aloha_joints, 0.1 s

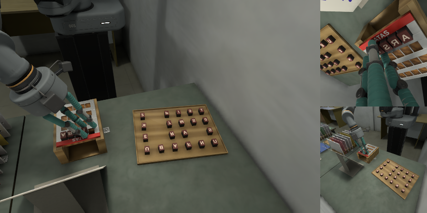R joints 23 -10 46 94 15 58 -49, 603 -34 106, 0 39 -92, -1 -92 -39, 27. Torso joints 764. Camera 1000 28 562, -65 27 -71, 34 94 5
[0.395, -0.175, 0.810, 1.635, 0.259, 1.009, -0.862, 0.21, 0.764]

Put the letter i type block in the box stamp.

[0.395, -0.175, 0.809, 1.636, 0.259, 1.008, -0.863, 0.33, 0.764]
